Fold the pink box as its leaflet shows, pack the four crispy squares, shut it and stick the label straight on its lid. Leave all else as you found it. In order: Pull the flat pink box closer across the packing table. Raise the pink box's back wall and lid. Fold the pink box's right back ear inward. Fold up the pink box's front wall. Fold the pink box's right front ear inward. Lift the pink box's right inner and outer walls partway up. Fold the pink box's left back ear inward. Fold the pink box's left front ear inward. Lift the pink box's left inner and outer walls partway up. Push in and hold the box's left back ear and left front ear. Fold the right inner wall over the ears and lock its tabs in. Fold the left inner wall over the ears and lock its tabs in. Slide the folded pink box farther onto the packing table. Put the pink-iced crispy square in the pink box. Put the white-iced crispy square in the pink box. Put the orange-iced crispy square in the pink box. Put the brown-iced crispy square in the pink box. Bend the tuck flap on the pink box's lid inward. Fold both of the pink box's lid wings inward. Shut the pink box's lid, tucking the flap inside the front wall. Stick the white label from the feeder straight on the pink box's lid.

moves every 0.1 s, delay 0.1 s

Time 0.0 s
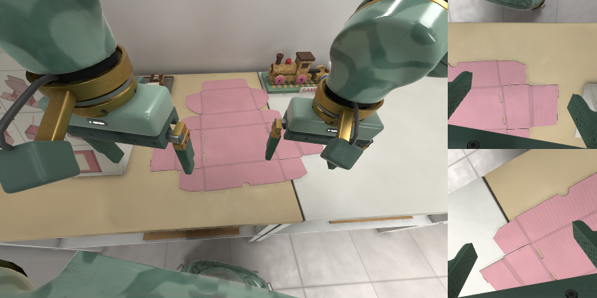C555 R536567292499600501401499516110e607514276 L471555283500600499401500517110e404514306 E510555

hold
B498498502
B491493507
R500499499 L500499499 B483485513
B475478519
B469472524
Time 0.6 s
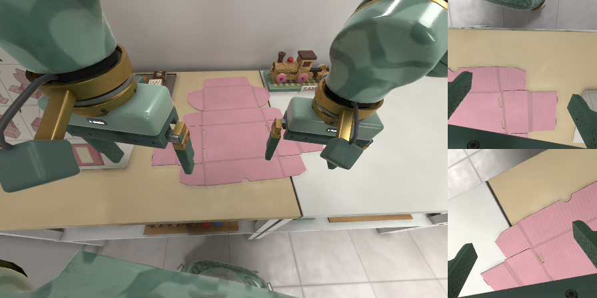C555 R536567292499600500401499516110e607514276 L471555283500600499401500517110e404514305 E510555

B464467529
B461463532
B459463532
B460464531
L500500499 B463466529
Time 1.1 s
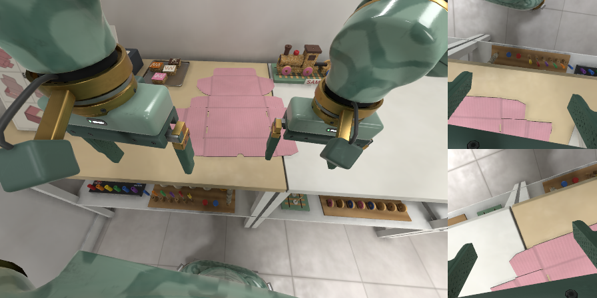C555 R536567293499600501401499516110e607514277 L470555283500600499401500517110e404514306 E510555

B467469527
B473476522
B480483515
B488490509
hold
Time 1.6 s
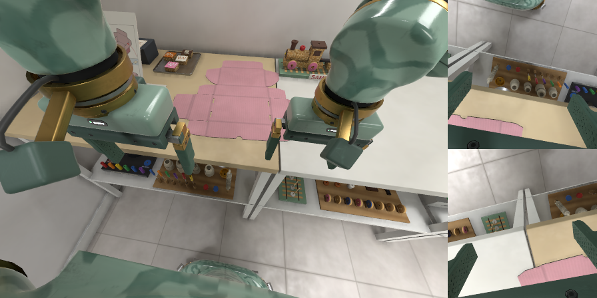C555 R536567293499600501401499516110e607514277 L471555283500600500401500517110e404514307 E510555

hold
hold
hold
hold
hold
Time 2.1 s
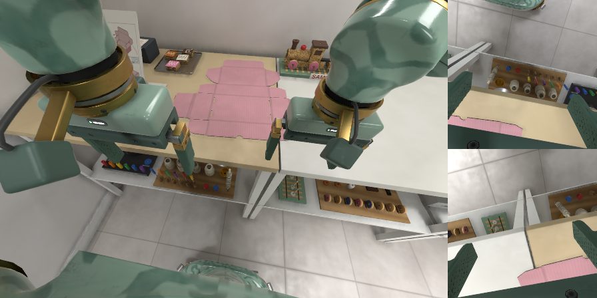C555 R536567292499600501401499516110e607514276 L471555283500600499401500517110e404514306 E510555

R499500500
R497500499500501502500
R494501497499502504500e501500499
R492501496498503505500e502498498
R490501496498505506500e502499498
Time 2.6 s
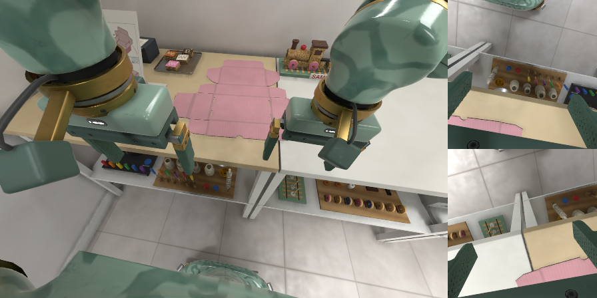C555 R534567292496600500402496518110e607514276 L471555283500600499401500517110e404514306 E510555

R487501495497506508500e502500498
R484501493496507510500e503501498
R481499493495509512500e504501497
R478498492494510513500e504500497
R475496491493512515500e503501497
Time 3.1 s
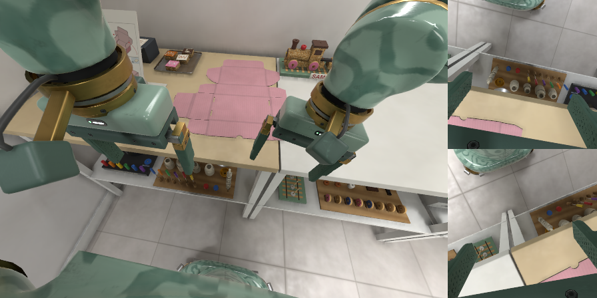C555 R526567289478597494407481532110e608514275 L471555283500600499401500517110e404514305 E510555

R473493490491514516500e505500496
R471490491488516518500e504500496
R469486492486519520500e506501495
R468482493484521521500e505501495
R468478496482523521500e506501495
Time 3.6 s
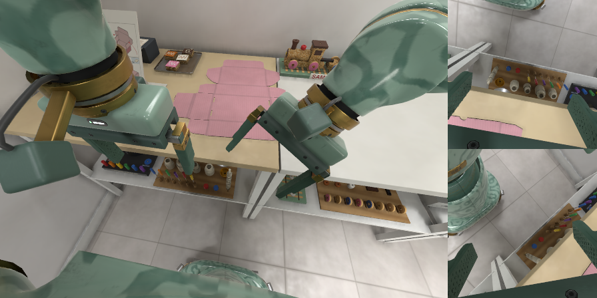C555 R511562284446583487430465563110e610514273 L471555283500600499401500517110e404514306 E510555

R469473500479525522500e506502495
R472469505476527523500e507502494
R475466512474528524500e507502494
R480463519472530525500e508502493
R486461526469531526500e508502493
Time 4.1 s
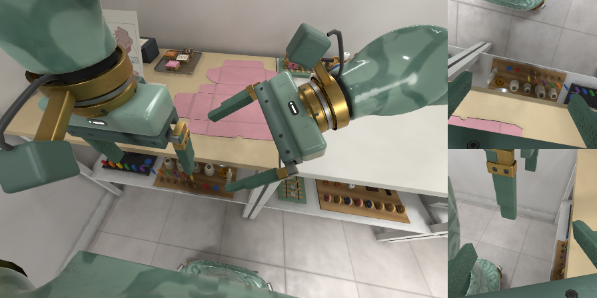C555 R496547287413548493482482597110e613514271 L471555283500600499401500517110e404514306 E510555

R493462535466532527500e505503495
R500463544462534529500
R509466552458536531500
R519473557454536532500
R526482560452535533500
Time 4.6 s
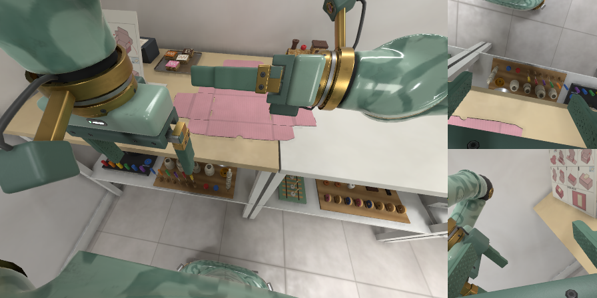C555 R496528310406507533532555578110e615514268 L471555283500600499401500517110e404514306 E510555

R530493558452533533500e500502502
R533503553453532532500e498500503
R534511546455531532500e495500505
R534518539456530532500e494501506
R534525533458531531500e495500506
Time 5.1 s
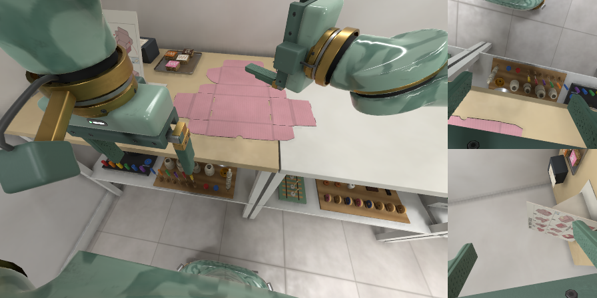C555 R512528338436509577501599490110e615515269 L471555283500600499401500517110e404514306 E510555

R533529524461531528500
R531533514463531526500
R530535506465530525500
R528536500466530522500
R524534493468530519500
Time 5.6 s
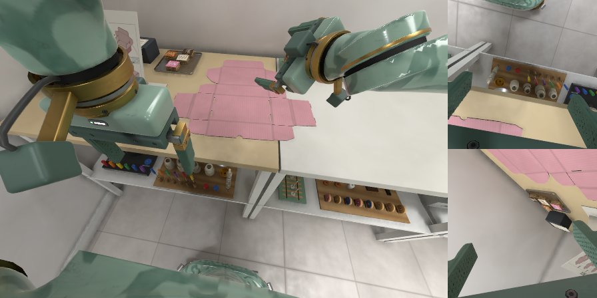C555 R531547347473548583433553448110e612517273 L471555283500600499401500517110e404514306 E510555

R520531486471529516500e494500506
R518529482473528514500e495504506
R516526479475526512500e495502505
R512521478477524509500e496499504
R509518476479522507500e496500504
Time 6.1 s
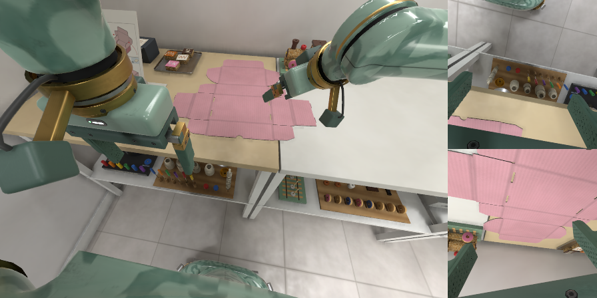C555 R539561339492577563405514470110e610517274 L471555283499600499401500517110e404514306 E510555

R508515476481520506500e495500504
R507512477482517504500e497500503
R505508478484515503500e497501503
R503506480487513502500e498500502
R502505483489511501500e498500502
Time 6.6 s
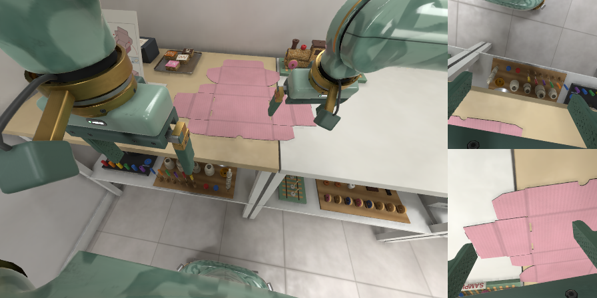C555 R543568326501594534400500503110e608517276 L471555283500600499401500517110e404514306 E510555

R502503485490509501500e498501502
R502502488492507501500e497500502
R501501491495505500500e499500501
R501500494497504500500
R500500496498502500500
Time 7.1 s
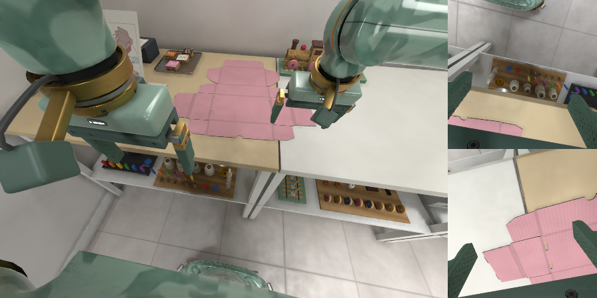C555 R544569321503598522401500515110e607517277 L471555283500600499401500517110e404514306 E510555

hold
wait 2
L500500499
L500500498499498500500
L501501496497496499500
L502501494495494499500e498500499
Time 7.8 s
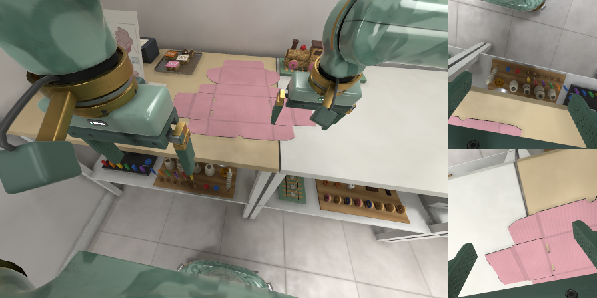C555 R544570320503598521401500516110e607517277 L471555282500600498401500515110e404514306 E510555

L503501493493492499500e497501499
L504501491491489498500e497502498
L506502488490486498500e496503499
L507501487487483499500e496506500
L508500485485481499500e494507499
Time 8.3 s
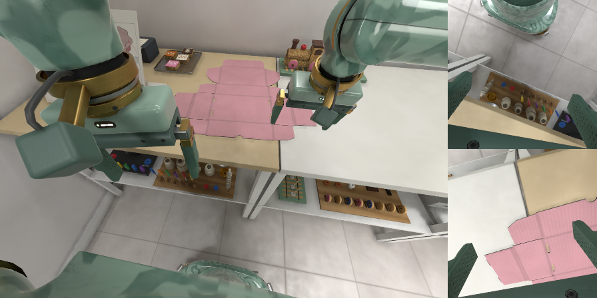C555 R544569320503598521401500516110e607517277 L473556277505598480400503491110e402516305 E510555

L509498483483479499500e493507498
L511496482480476500500e493505497
L513494483477473502500e494508498
L516490483475470503500e492508497
L518486484472468505500e492509497
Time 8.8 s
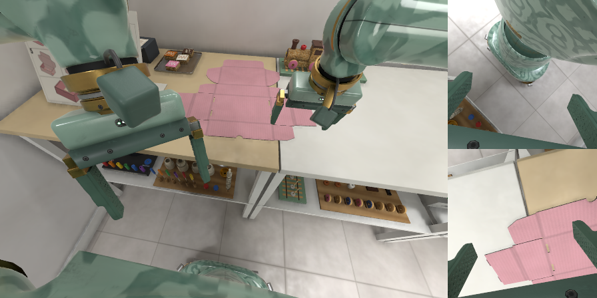C555 R544569320503598521401500516110e607517277 L479554269517587454413492452110e400519304 E510555

L520483486469467507500e493509497
L524479490465465509500e492510497
L529473496461464510500e491507496
L535466501457463510500e494507497
L541460509453463510500e497507499
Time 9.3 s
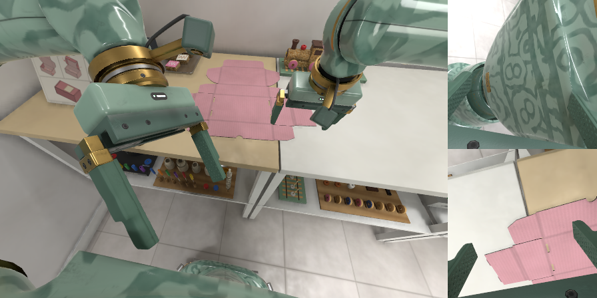C555 R544570320503598521401500516110e607517277 L494541264549548427466434433110e396524303 E510555

L544459521450463511500e500507501
L544461535446462513500e500507501
L541467549442462514500e499507500
L536477562439463515500e499507500
L529491571437464515500e499506500
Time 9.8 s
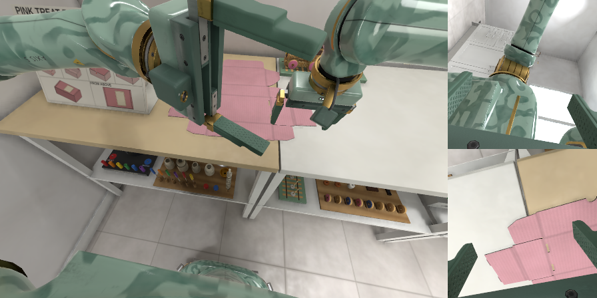C555 R544570320503598521401500516110e607517277 L515524282585504448509401507110e396526303 E510555

L522504576438464514500
L515511577444465512500
L508513570453467510500
L501518563458467509500
L494525555461468510500e505497503
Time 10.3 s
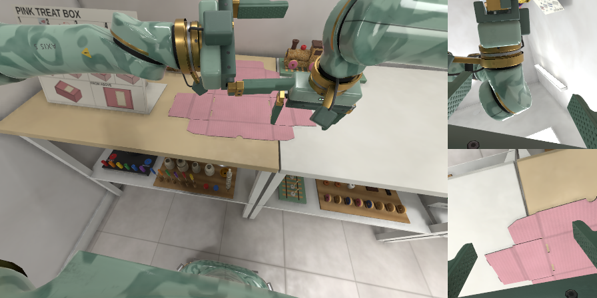C555 R544570320503598521401500516110e607517277 L524528321599503510492458591110e397526304 E510555

L488532548462469512500e507496504
L482536538464471513500e506493503
L477539527466472513500e507493503
L474539518469473514500e506492503
L471537509471475515500e507492503
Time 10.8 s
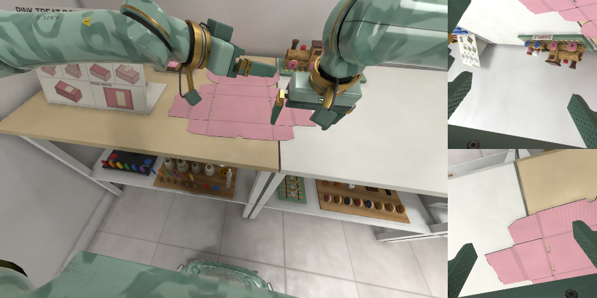C555 R544570320503598521401500516110e607517277 L513549343574548547440516579110e401523306 E510555

L470534501474477515500e507493503
L469530495477479515500e508494503
L469525492479482516500e506492502
L470520488481484515500e507493502
L472516486484486514500e507495502
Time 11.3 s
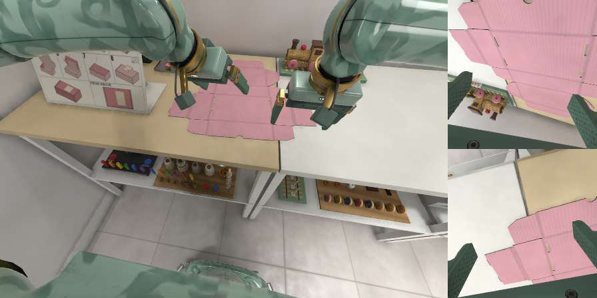C555 R544569320503598521401500516110e607517277 L498564341542581541413522545110e403521307 E510555

L474512486486488514500e507494502
L477508486488490513500e507494502
L480505486491492512500e504494501
L482503488492494510500e504496501
L485501490494495508500e504497501
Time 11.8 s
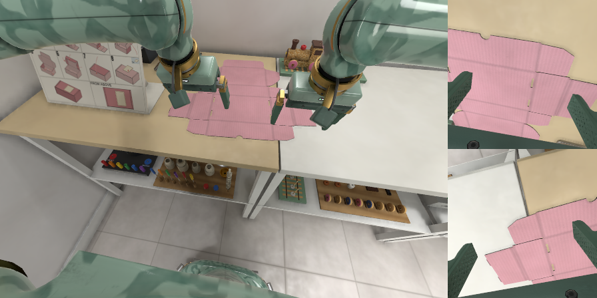C555 R544570320503598521401500516110e607517277 L484569333513596526403508521110e406518308 E510555

L488500493495496507500e503498501
L492499494496497506500e503497501
L494499495497498504500e503499501
Le501498500
L499500499
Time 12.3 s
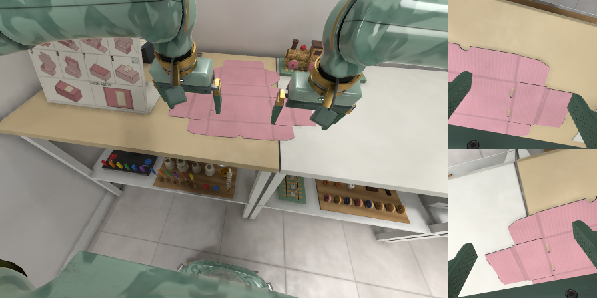C555 R544570320503598521401500516110e607517277 L480569331504598520401500516110e407518308 E510555

hold
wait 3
R500500500
Re499500500 L500500499e500500500
Re499498499 Le501499499
R500500499e499496497 Le501496497
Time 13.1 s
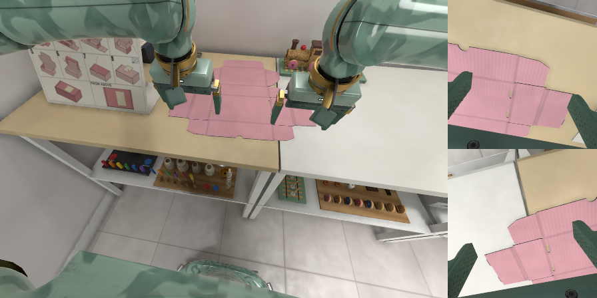C555 R544570321503598521401500516110e607518277 L480570331504598520401500516110e407518308 E510555

Re498495497 Le501494496
R500499498e498496497 L500499500e501495497
Re500499498
L500500500
R500500500
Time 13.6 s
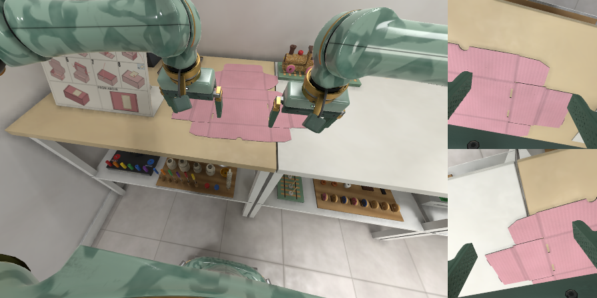C555 R545576324503598521401500516110e607522279 L481576334504598520401500516110e408522310 E510555

hold
hold
hold
R504509520501499500483 L505510518501499500483
R508519541501498500466 L511521537502498500466
R511525551501498500500 L515527546501498500500
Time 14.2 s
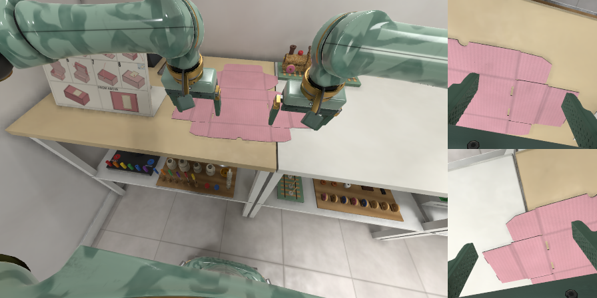C555 R546579330503598521401500515092e607524280 L482579340503598521401500515081e409523311 E510555

R511524550502498500481 L515526546502498500483
R511523549503498499500 L514525545502498500500
R511523549503498499483 L514525544502498499482
R510524551502498500500 L515526546503498499500
R510523549502498500489 L514526544503498500489
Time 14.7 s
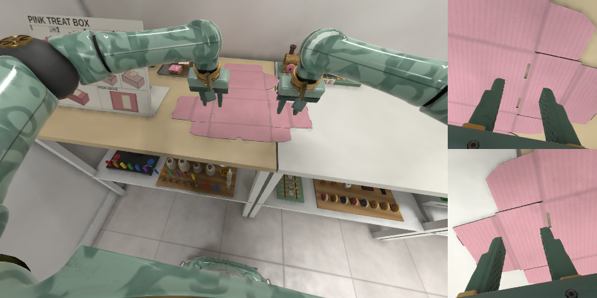C555 R552592356503597523401500512041e597536287 L490593364502597523401500512041e424534316 E510555

R509524543503498500500 L512526539
R508524534 L510526531502499499500
R504523519 L506524517502499499500
R501521507 L502521506
R500515501 L500515501
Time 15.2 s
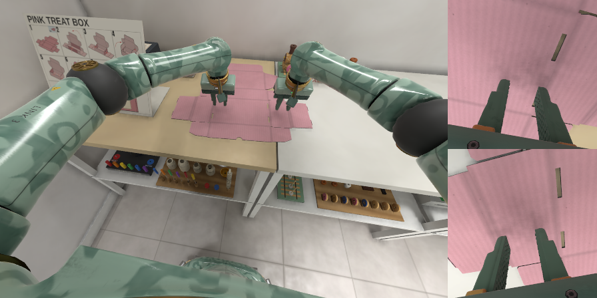C555 R555605373502597524400500510030e581545293 L495607379502597525400500509030e441544316 E510555

R500510499 L500511499
R500505499 L500505499
hold
hold
R500504499
R500505498 L500504498
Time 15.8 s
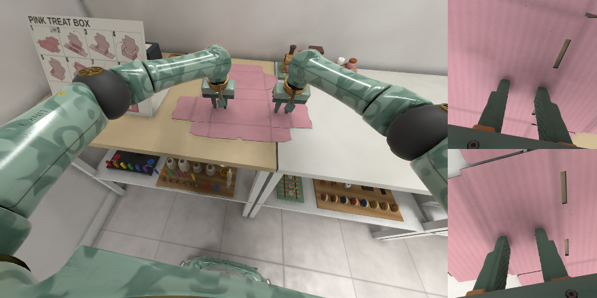C555 R555608374502597526400499510030e581547293 L495610380502596526400500509030e442546317 E510555

R499505492 L499504492
R498505484 L498504485
R497505477 L498504478
R497505473 L498504474
R498505469e525498489 L498504471499501500500
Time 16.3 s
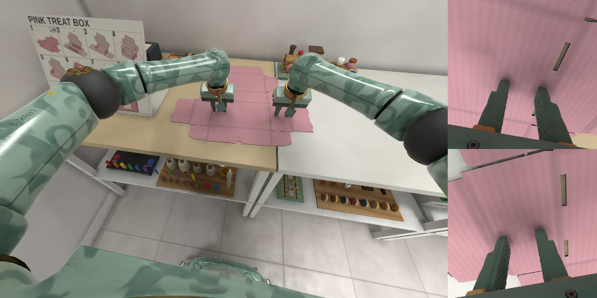C555 R554608368502596527401499510030e587547291 L494610373502596527400500509030e437546316 E510555

R498505466499501500500e525496488 L498504469
R499505463 L498504467499501500500
R499505462498501500500 L499504465
R500505461497502500500 L500504464498501500500
R500505460 L500505464498502500500
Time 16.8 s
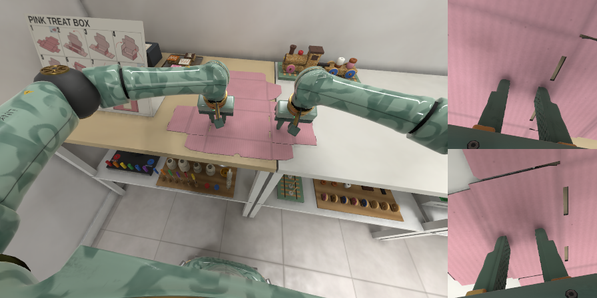C555 R554608350503596527401500512030e600546284 L494610357503596528401500511030e427545316 E510555

R501505459498502500500 L500505465498502500500
R501505459498502500500 L502505464498502500500
R502505461498502500500 L502505465498502500500e496497500
R502505463498502500500 L502505467498502500500
R502505465498502500500 L502505469498502500500
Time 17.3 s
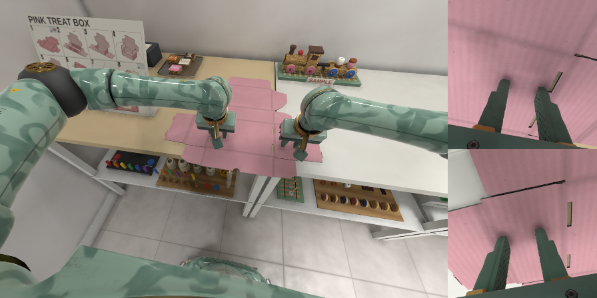C555 R554608329504596527401500516030e612544275 L495610338504596527401500515030e422543315 E510555

R502505467498502500500 L503505472498502500500
R503505471497502500500 L503505475498502500500
R502505476497502500500 L502505479
R501505484 L501505486498501500500
L501505492
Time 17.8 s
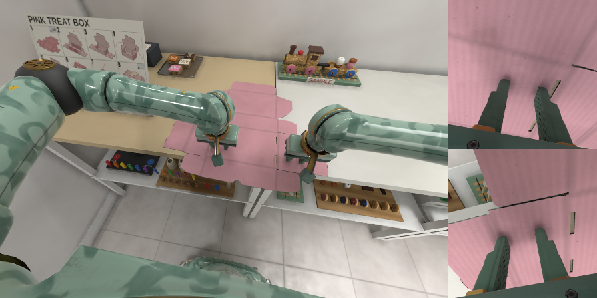C555 R555608317505596527402500518030e616544271 L496610329505596527402500518030e422543315 E510555

hold
hold
R501498498 L501499497
R502493501498500500500 L501494500497500500500
R504493513493501501500 L503493512492501501500
